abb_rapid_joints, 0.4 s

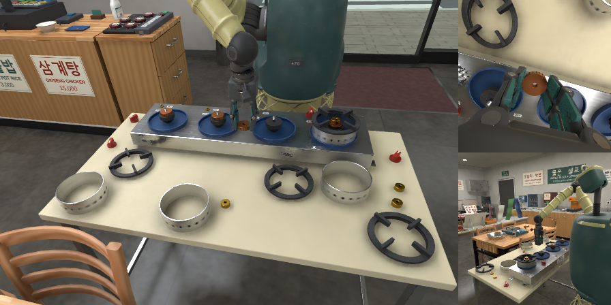R joints 144 29 34 124 -57 -52 60, 592 -135 158, 0 -1 -100, 0 -100 1, 43. Torso joints 525. Base. Camera 1365 29 665, -75 -22 -62, -23 97 -6
MoveAbsJ [143.7,28.8,34.3,124.0,-56.7,-52.3,60.2], vmax, fine, tool0;
g_MoveTo 42.8;
Set_torso [525.4];
Set_base [0.0,0.0,0.0];

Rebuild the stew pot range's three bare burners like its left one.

MoveAbsJ [145.9,24.7,38.6,129.2,-54.1,-50.0,67.2], vmax, fine, tool0;
g_MoveTo 32.9;
Set_torso [526.3];
Set_base [0.1,0.0,0.0];
